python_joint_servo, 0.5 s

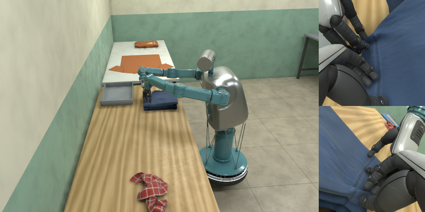R joints 102 27 -62 47 114 -89 -71, 670 -166 62, 0 19 -98, -4 98 19, 11, tips 15 35 124, 21 61 126, 4 60 124. L joints 119 -8 -93 40 104 -72 -13, 650 -69 57, -13 22 -97, -48 84 25, 33, tips 15 -23 125, 21 -71 125, 4 -70 125. Torso joints 109. Base. Camera 694 1868 1018, -6 -88 -46, -100 8 -2
right.servo_j([1.784, 0.465, -1.076, 0.814, 1.984, -1.551, -1.244])
right.gripper.move(0.011)
right.move_thumb(0.015, 0.035, 0.124)
right.move_index(0.021, 0.061, 0.126)
right.move_middle(0.004, 0.060, 0.124)
left.servo_j([2.069, -0.137, -1.628, 0.699, 1.817, -1.257, -0.221])
left.gripper.move(0.033)
left.move_thumb(0.015, -0.023, 0.125)
left.move_index(0.021, -0.071, 0.125)
left.move_middle(0.004, -0.070, 0.125)
torso.move(0.109)
base.move(0.000, 0.000, 0.000)

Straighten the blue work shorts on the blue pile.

right.servo_j([1.800, 0.475, -1.108, 0.839, 1.985, -1.546, -1.226])
right.gripper.move(0.023)
right.move_thumb(0.015, 0.028, 0.124)
right.move_index(0.021, 0.066, 0.126)
right.move_middle(0.004, 0.066, 0.125)
left.servo_j([2.068, -0.138, -1.631, 0.696, 1.816, -1.261, -0.223])
left.gripper.move(0.034)
left.move_middle(0.004, -0.072, 0.126)
